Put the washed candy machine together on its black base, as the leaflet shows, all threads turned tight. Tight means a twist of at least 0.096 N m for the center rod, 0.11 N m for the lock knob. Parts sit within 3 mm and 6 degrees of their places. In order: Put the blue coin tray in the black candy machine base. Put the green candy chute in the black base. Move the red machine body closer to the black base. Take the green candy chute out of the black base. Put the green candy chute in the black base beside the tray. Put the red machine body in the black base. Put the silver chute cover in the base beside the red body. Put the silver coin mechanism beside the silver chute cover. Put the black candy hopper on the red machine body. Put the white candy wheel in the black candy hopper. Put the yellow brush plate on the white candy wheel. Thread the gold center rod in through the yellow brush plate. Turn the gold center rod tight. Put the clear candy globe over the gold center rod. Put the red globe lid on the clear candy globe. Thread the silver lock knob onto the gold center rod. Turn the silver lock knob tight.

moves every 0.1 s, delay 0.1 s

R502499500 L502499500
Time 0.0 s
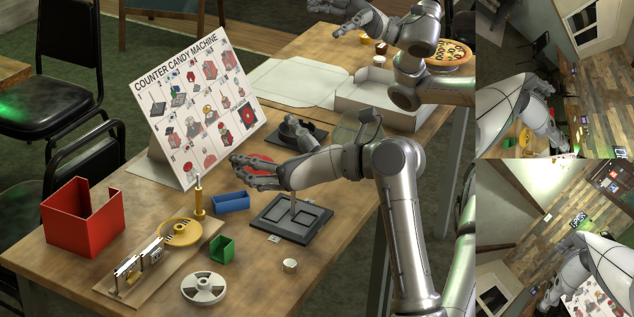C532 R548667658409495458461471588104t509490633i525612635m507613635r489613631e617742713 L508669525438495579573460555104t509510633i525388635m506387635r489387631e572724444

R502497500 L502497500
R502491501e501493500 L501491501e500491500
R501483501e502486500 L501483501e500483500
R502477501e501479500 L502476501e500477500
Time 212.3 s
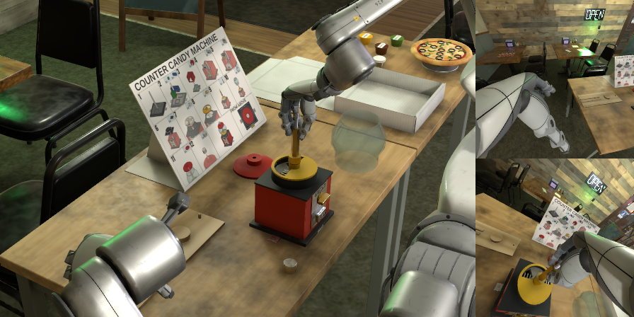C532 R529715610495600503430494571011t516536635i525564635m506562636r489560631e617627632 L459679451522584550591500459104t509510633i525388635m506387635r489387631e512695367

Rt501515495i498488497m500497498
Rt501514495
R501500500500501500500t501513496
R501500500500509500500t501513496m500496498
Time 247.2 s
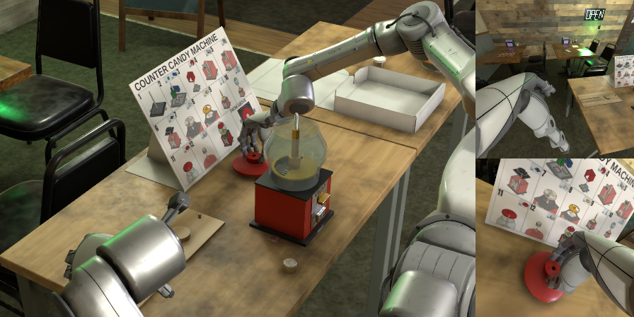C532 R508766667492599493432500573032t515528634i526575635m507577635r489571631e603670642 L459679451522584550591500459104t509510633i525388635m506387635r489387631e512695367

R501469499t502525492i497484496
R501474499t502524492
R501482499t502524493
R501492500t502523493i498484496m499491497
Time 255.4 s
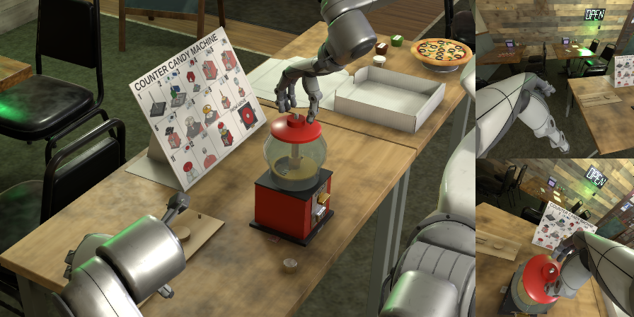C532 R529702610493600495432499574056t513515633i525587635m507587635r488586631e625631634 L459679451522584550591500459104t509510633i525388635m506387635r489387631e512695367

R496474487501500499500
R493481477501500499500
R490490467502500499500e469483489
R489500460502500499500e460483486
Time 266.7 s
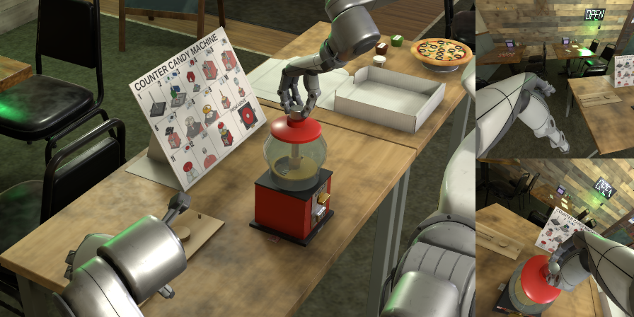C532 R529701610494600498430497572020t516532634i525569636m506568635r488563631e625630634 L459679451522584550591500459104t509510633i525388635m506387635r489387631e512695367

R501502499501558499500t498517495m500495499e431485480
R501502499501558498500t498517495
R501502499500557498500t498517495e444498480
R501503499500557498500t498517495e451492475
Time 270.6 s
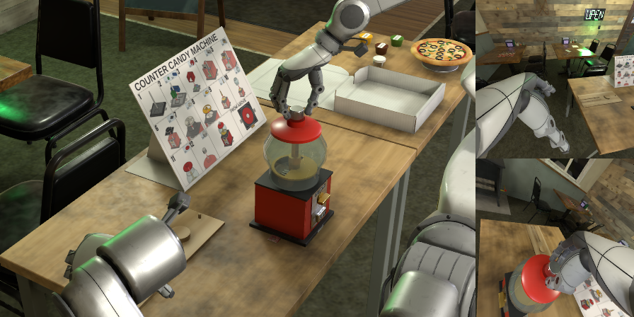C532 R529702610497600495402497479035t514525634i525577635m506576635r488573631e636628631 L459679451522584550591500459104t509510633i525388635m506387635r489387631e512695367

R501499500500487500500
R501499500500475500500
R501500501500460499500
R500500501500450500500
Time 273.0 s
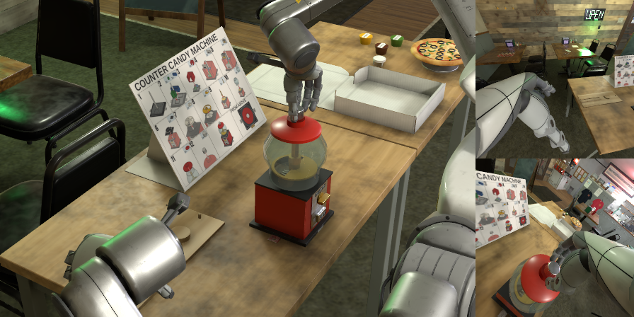C532 R529702609498600503526498597035t514525634i525576636m506576635r488577631e594617619 L459679451522584550591500459104t509510633i525388635m506387635r489387631e512695367

R502498502500445501500
R502499502500445501500
R502499502500446502500e560523519
R502498501500452502500
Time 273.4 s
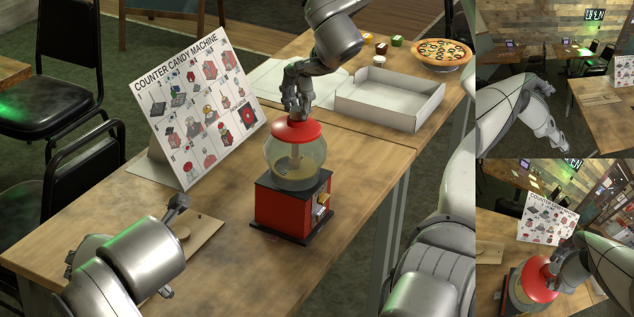C532 R529701610497600500447498585035t514525634i525576636m506576635r488577631e616622629 L459679451522584550591500459104t509510633i525388635m506387635r489387631e512695367

R502498501500465502500
R501498501499478502500
R500499501499490502500
hold
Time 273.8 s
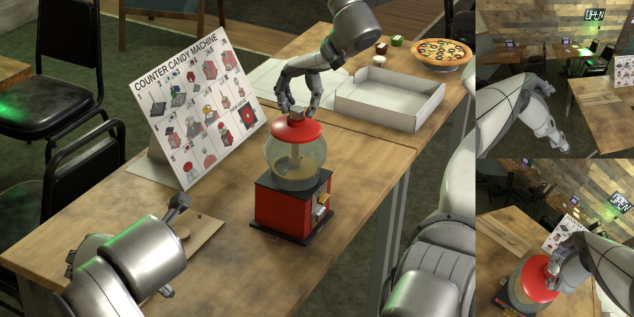C532 R530701610497600499411498545035t514525634i525576636m506576635r488577631e632630633 L459679451522584550591500459104t509510633i525388635m506387635r489387631e512695367

hold
hold
hold
Rt500501500i500497499m500499500r500499500
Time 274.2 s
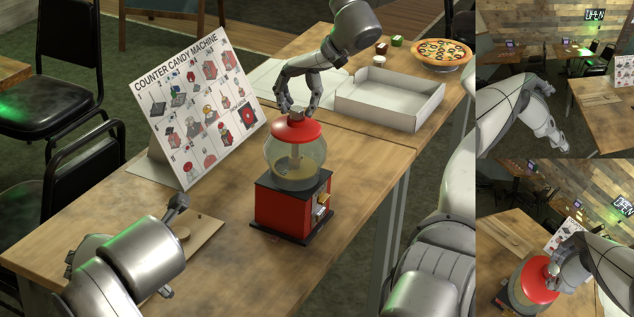C532 R529701610495600498410497543035t514525634i525576636m506576635r488577631e633630633 L459679451522584550591500459104t509510633i525388635m506387635r489387631e512695367

Rt501504500i500494499m500496500r500495500
Ri500494500m500495500
Rt501504500m500495500r500495500
Rt501503500i500496500m500495500r500495500
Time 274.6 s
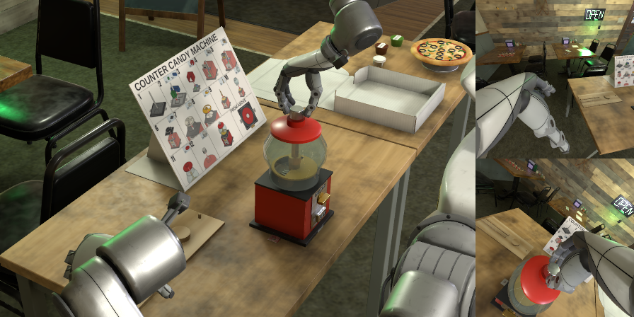C532 R529701610495600498410497543027t515528634i525571635m506572635r488572631e633630633 L459679451522584550591500459104t509510633i525388635m506387635r489387631e512695367

Rt500499500i500501500m500495500r500495500
Rt500499500i500499500m501500500r500495500
Rt501507499i499495499m500499499r500496500
Rt501514497i499491498m500497498
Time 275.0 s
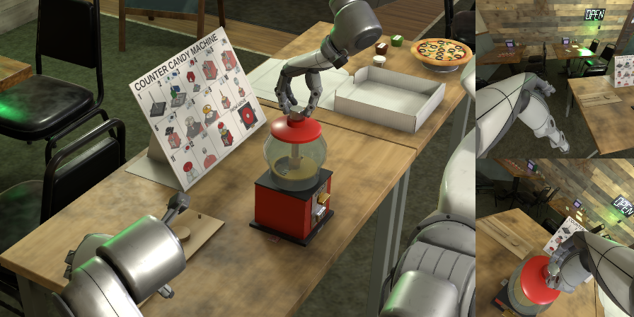C532 R529701610495600498410497543026t515528634i525571636m507570636r488566631e633630633 L459679451522584550591500459104t509510633i525388635m506387635r489387631e512695367

Rt501512497i499493498
R502499500500501500500t501513497i499492498
R502499500500508500500t501512497m500496499
R501499499500518500500t501514496i499490497m500495498r500499500
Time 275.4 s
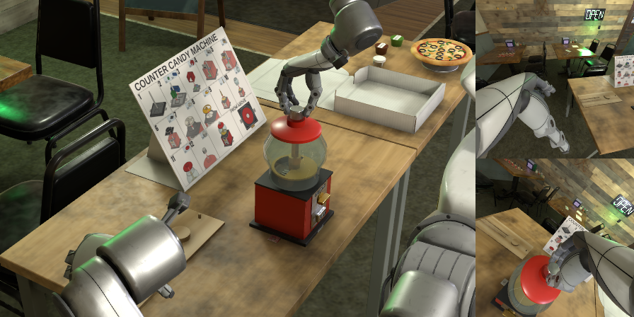C532 R529701610495600498411497545023t515531634i525570636m506569635r488565631e633630633 L459679451522584550591500459104t509510633i525388635m506387635r489387631e512695367

R501500499500533500500t501514496e467481491
R501499499500546499500t501515496i499489497
R501499499500553499500t501516495i498488496m500494498e440475482
R500499499500555500500t501518494i498487496
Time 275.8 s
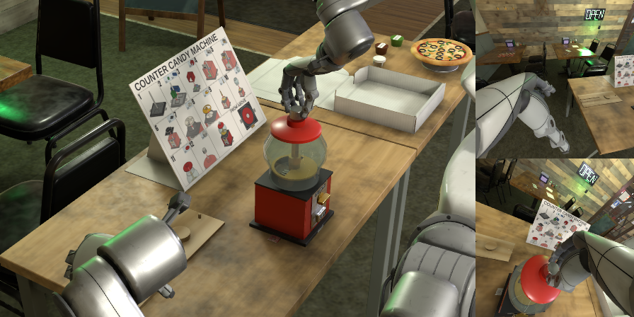C532 R529701610495600499447498585022t515531634i526570636m507569635r488564631e621624630 L459679451522584550591500459104t509510633i525388635m506387635r489387631e512695367

R501499499501555499500t501518494
R501499500501555499500t501519495e443494479
R501499500501555499500t501518495
R501499500500555499500t501519495
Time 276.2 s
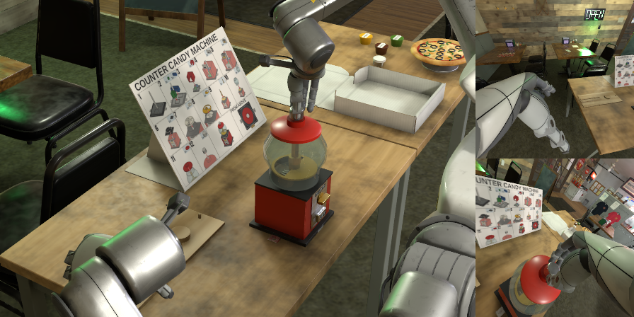C532 R529701610496600504525497597022t515531634i525569635m507568635r488564631e597618622 L459679451522584550591500459104t509510633i525388635m506387635r489387631e512695367

R501499500499555499500t501519495i498489497e465510491
R501499500499555499500t501519494
R501499500500555500500t501519494
R502499501500555500500t501519494e488517504
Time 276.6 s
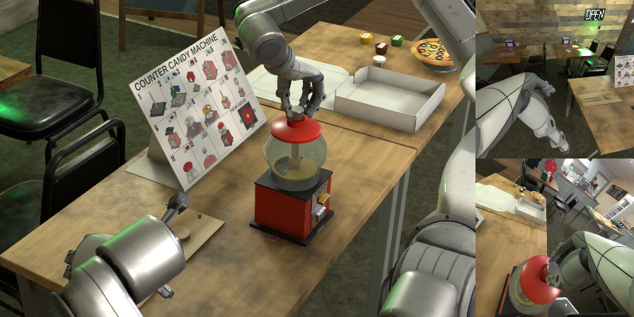C532 R529701610501600505588497548022t515531634i525569636m507568635r488564631e583622618 L459679451522584550591500459104t509510633i525388635m506387635r489387631e512695367

R502499501499555500500t501519494i498488496
R502499501499555500500t501519494
R502499501499555501500t501519494e510512514
R502499501499555501500t501519494
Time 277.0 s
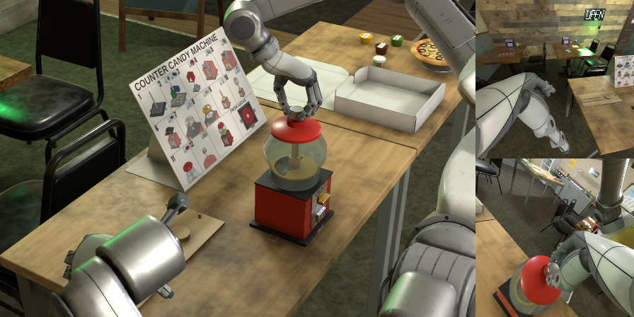C532 R529702610505600503595497468022t515530634i525568635m507568635r488564631e581629621 L459679451522584550591500459104t509510633i525388635m506387635r489387631e512695367

R502499501499555501500t501519494m500496499
R502499501499555501500t501520494
R503499501499555501500t500519494e543509520
R503499501499556501500t500519494
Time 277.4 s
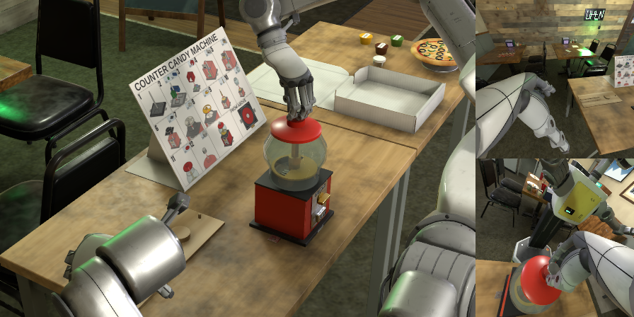C532 R529702610506600500542498409022t515531634i524568635m507568635r488564631e592631628 L459679451522584550591500459104t509510633i525388635m506387635r489387631e512695367

R503499501499555502500t500519494i499489497
R503499501499555502500t500519494e556505511
R503499501499556501500t500519494
R503499501500556501500t500519494e553503503
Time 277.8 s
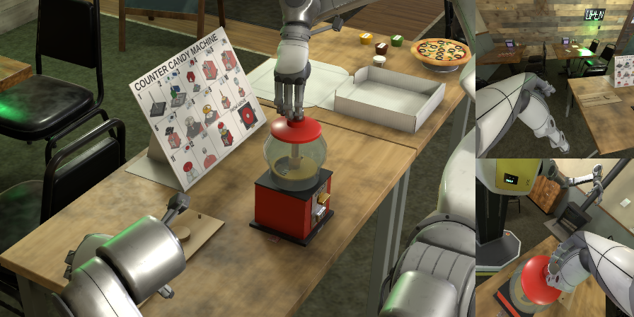C532 R529702610504600496463498407021t515531634i525568635m507568635r488564631e614633634 L459679451522584550591500459104t509510633i525388635m506387635r489387631e512696367

R503499500500555502500t500519494e548503500
R503499500500553502500t500518494
R503498499500542502500t500518494m499495498e523491493
R502498499500529502500t500518495
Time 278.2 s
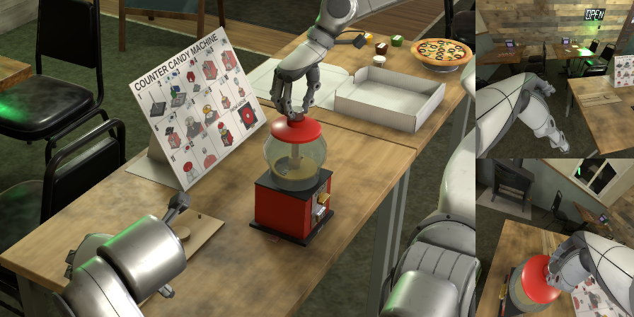C532 R529702610500600496408498461021t515531634i525569636m507569635r488564631e633632634 L459679451522584550591500459104t509510633i525388635m506387635r489387631e512695367

R502498499500515501500t499518495
R502498499t499518495
Rt499518495
Rt499518495i499487496
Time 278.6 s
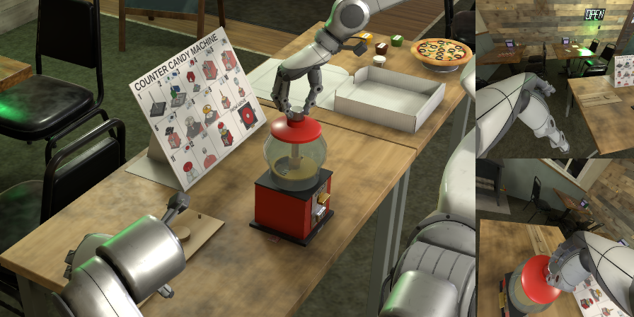C532 R529702610498600496402497479022t515531634i525570636m506569636r488564631e637629632 L459679451522584550591500459104t509510633i525388635m506387635r489387631e512695367

Rt499514496i499490497m500496499
Rt500505499i499496499m500498500
Rt500499500i499500500m500501500
Ri500501500r500501500
Rt500499500r500502500
R501499500i500501500m500501500
Rt500498500i500502500m500502500r500503500
Rt499495499i500506499m500506499r500507500
Rt499495500m500505500r500510500
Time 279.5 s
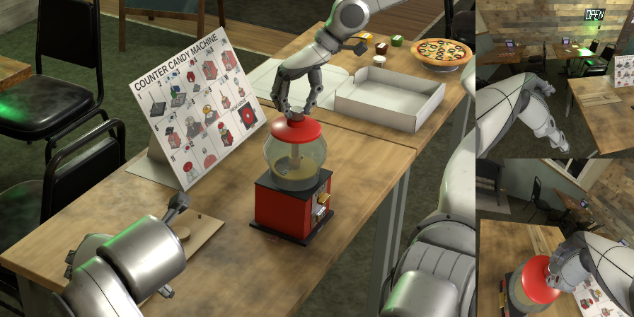C532 R529702610498600496402497479028t515529634i525573636m506572636r488567631e636629632 L459679451522584550591500459104t509510633i525388635m506387635r489387631e512695367

Rt500497500i500503500r500509500
R501499500500499500500
R501499500500492500500
R502500500500482500500
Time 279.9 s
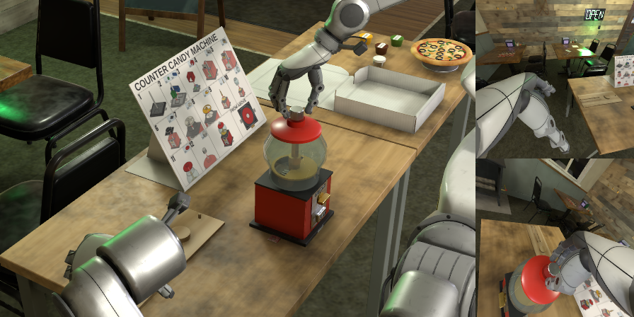C532 R529701610498600496403497474036t514525634i525577636m506576636r488577631e636630633 L459679451522584550591500459104t509510633i525388635m506387635r489387631e512695367

R502501501500468500500
R501500502500455500500
R500500501499448500500
R500500499499446500500
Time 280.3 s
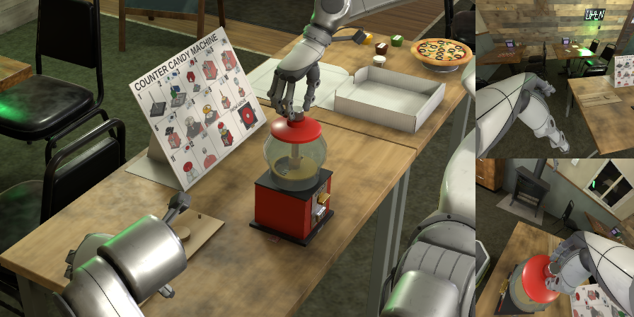C532 R530702610501600496428498431036t514525634i525577636m506576636r488577631e631636636 L459679451522584550591500459104t509510633i525388635m506387635r489387631e512695367

R500500499499445500500e446509502
R501499499500445499500
R501499498501445499500
R501500499501446499500
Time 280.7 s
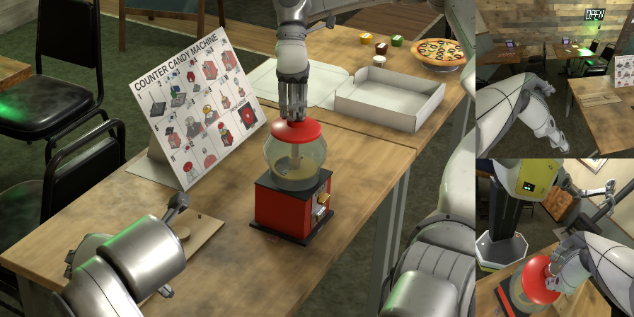C532 R530702610503600497501497400036t514525634i525577636m506576636r488577631e611641637 L459679451522584550591500459104t509510633i525388635m506387635r489387631e512695367

R501499499501446499500e446499485
R501499499501445499500
R501499499502445499500
R501499499502445499500e464479475
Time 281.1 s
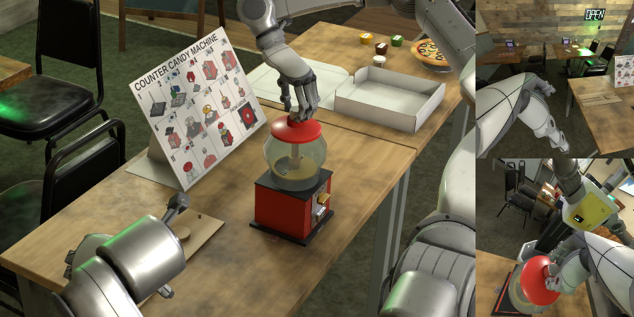C532 R529702610503600499573497432036t514525634i525577636m506576636r488577631e591641632 L459679451522584550591500459104t509510633i525388635m506387635r489387631e512695367

R501499500502445499500e472462468
R502498500502446500500e481463470
R502498500502446500500e490467475
R502498501502445500500
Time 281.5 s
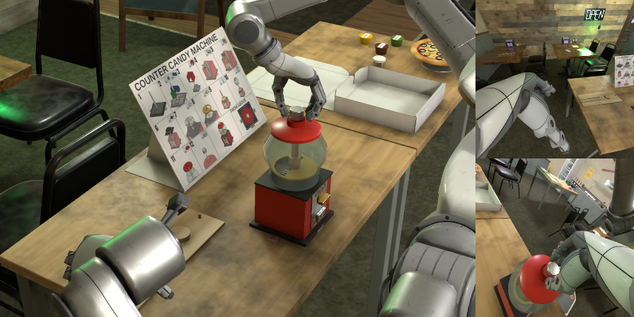C532 R529702609502600502600498506036t514525634i525577636m506576636r488577631e581630622 L459679451522584550591500459104t509510633i525388635m506387635r489387631e512695367

R502498502502445500500e507480490
R502499502502445500500
R502498501502445501500
R502498501501446501500e530488506
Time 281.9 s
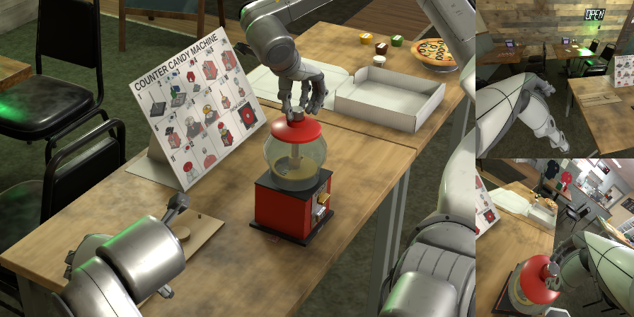C532 R529702610499600504555498583036t514525634i525577636m506576636r488577631e588620619 L459679451522584550591500459104t509510633i525388635m506387635r489387631e512695367

R502498501501445501500
R502499501501445501500
R501499501501446501500
R501499501500446501500
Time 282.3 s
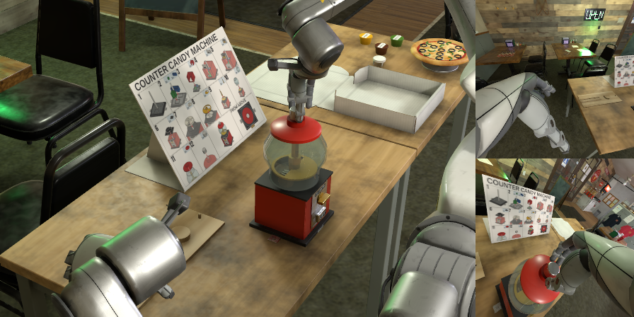C532 R529702610497600502488497599036t514525634i525577636m506576636r488577631e601618623 L459679451522584550591500459104t509510633i525388635m506387635r489387631e512695367

R502498500500446501500
R502498501500448502500
R502498501499458502500
R501498501499471502500
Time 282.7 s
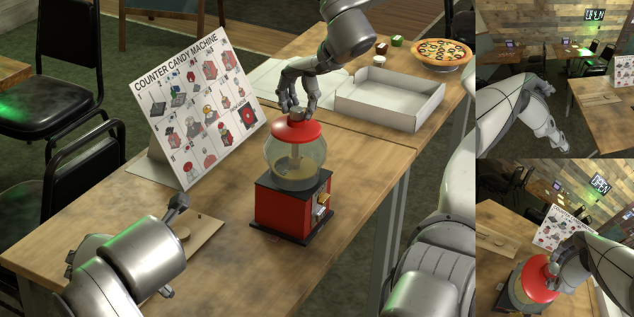C532 R529702610497600500422498563036t514525634i525577636m506576636r488577631e624626632 L459679451522584550591500459104t509510633i525388635m506387635r489387631e512695367

R500499501499485502500
hold
R501499500500499501500
R502499500500500501500
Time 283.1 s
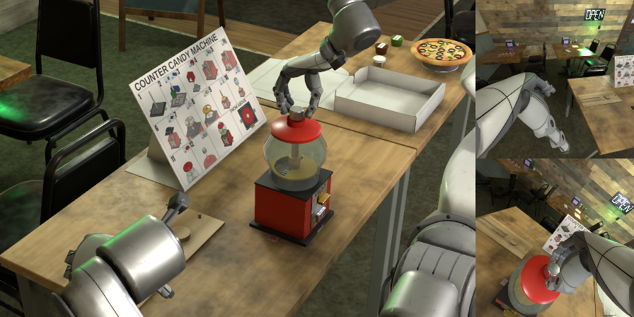C532 R529702610496600498411497546036t514525634i525577636m506576636r488577631e632631634 L459679451522584550591500459104t509510633i525388635m506387635r489387631e512695367

Rt500501501i500497500m501498500r500499500
Rt501505501i500494500m501495500r500495500
Rt501505500i500493500m500495500
Rt501507500i500493500m500494500r500495500
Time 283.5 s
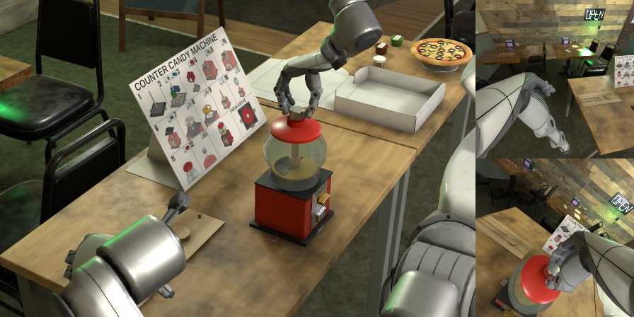C532 R529702610495600498411497546029t515527635i525572636m507573636r488574631e632631634 L459679451522584550591500459104t509510633i525388635m506387635r489387631e512695367

Rt501506500i500493500m500494500r500495500
Rt500500499i499499500m500494500r500495500
Rt501505498i499495498m500499499r500494500
Rt501513496i499491497m500497498r500494500
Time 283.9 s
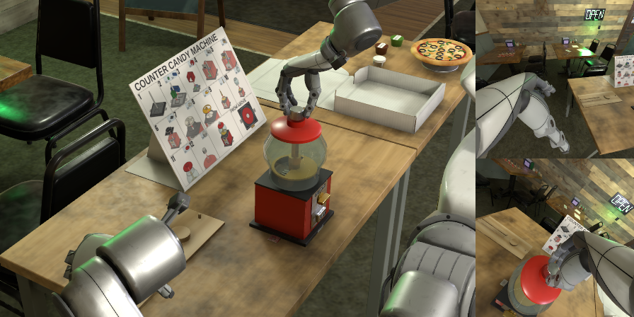C532 R529701610495600498411497546024t515529635i525570637m507569636r488568631e632631634 L459679451522584550591500459104t509510633i525388635m506387635r489387631e512695367

Rt502521494i499487496m500496497
Rt502522494i498486496m500494498
R502499500500501500500t502521494
R502499500500508500500t502520494e492493497
